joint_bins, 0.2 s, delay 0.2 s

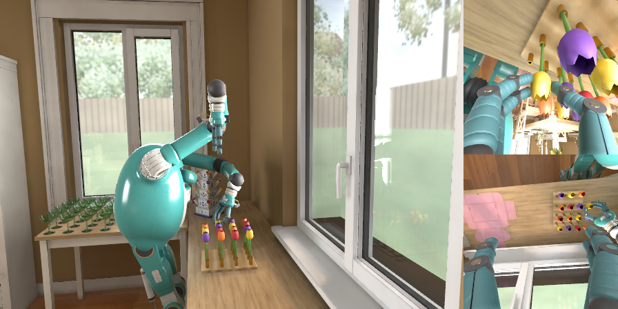R joints 128 9 78 101 55 116 -7, 288 -418 557, 0 0 -100, 0 100 0, 126, tips 0 -75 146, 12 74 147, -12 74 147. L joints 85 17 -77 84 -74 74 18, 298 -132 163, -43 -24 -87, 49 -87 -1, 24, tips 0 22 145, 12 -20 146, -12 -19 146. Torso joints 486. Base. Camera 216 -1606 656, 10 99 -10, 99 -11 -2

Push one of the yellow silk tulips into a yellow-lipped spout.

128 128 128 128 128 128 128 255 128 128 128 128 128 128 128 128 128 136 132 135 133 135 134 134 19 128 127 128 128 128 128 128 129 127 128 128 128 128
